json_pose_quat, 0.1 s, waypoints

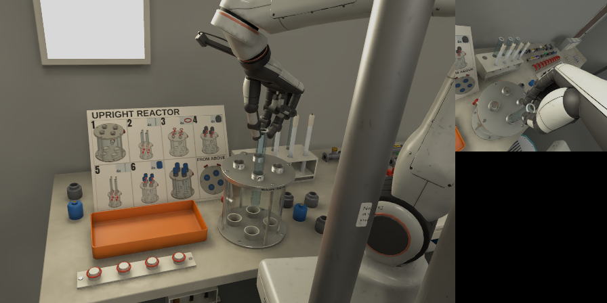R 396 150 319, 0 0 -100, 61 -79 0, 13, tips 21 49 176, 33 83 178, 8 85 178, -15 61 80, -31 59 73. Base. Camera -405 374 642, 89 -16 -42, -15 -99 7
{"arm": {"position": [0.396, 0.150, 0.319], "rotation": [0.001, 0.947, 0.322, 0.002], "gripper": 0.013, "thumb": [0.021, 0.049, 0.176], "index": [0.033, 0.083, 0.178], "middle": [0.008, 0.085, 0.178], "ring": [-0.015, 0.061, 0.080], "little": [-0.031, 0.059, 0.073]}, "base": [0.000, 0.000, 0.000]}

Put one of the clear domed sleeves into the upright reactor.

{"arm": {"position": [0.395, 0.152, 0.277], "rotation": [0.000, 0.947, 0.321, 0.003], "gripper": 0.000, "thumb": [0.024, 0.078, 0.166], "index": [0.031, 0.069, 0.173], "middle": [0.008, 0.070, 0.172], "ring": [-0.015, 0.061, 0.079], "little": [-0.030, 0.058, 0.073]}}
